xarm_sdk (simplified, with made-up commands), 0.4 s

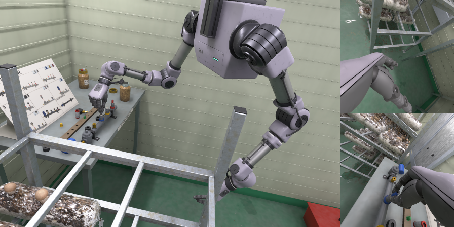R 478 -284 977, 0 5 -100, 64 77 4, 0, tips 15 35 124, 21 55 126, 5 45 63, -12 43 56, -28 40 51. L 50 136 758, 29 -85 -44, -56 -52 64, 96, tips 15 12 123, 26 -105 124, 5 -106 125, -16 -106 122, -40 -102 103. Base. Camera 547 742 1546, -36 -80 -48, -93 34 13
right.set_servo_cartesian([477.6, -284.3, 976.8, 177.9, -1.6, 140.4])
right.set_gripper_position(1)
right.move_thumb(14.7, 34.6, 124.4)
right.move_index(21.1, 54.9, 126.0)
right.move_middle(5.0, 44.6, 62.6)
right.move_ring(-11.8, 43.0, 56.0)
right.move_little(-27.7, 40.0, 50.9)
left.set_servo_cartesian([49.6, 135.8, 758.5, 124.7, -38.9, -4.7])
left.set_gripper_position(850)
left.move_thumb(15.0, 12.0, 123.1)
left.move_index(25.9, -105.5, 124.4)
left.move_middle(5.0, -106.2, 125.3)
left.move_ring(-16.1, -106.3, 121.7)
left.move_little(-39.7, -102.0, 103.2)
base.move(0.0, 0.0, 0.0)

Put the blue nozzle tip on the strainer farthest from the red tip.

right.set_servo_cartesian([477.6, -284.1, 972.7, 178.0, -1.7, 140.4])
right.set_gripper_position(0)
right.move_thumb(17.4, 45.5, 121.2)
right.move_index(20.1, 44.5, 121.8)
right.move_ring(-11.7, 43.1, 56.0)
right.move_little(-27.3, 39.3, 51.5)
left.set_servo_cartesian([49.5, 135.8, 758.5, 124.6, -38.8, -4.7])
left.move_index(25.9, -105.4, 124.4)
base.move(0.2, 0.0, 0.0)
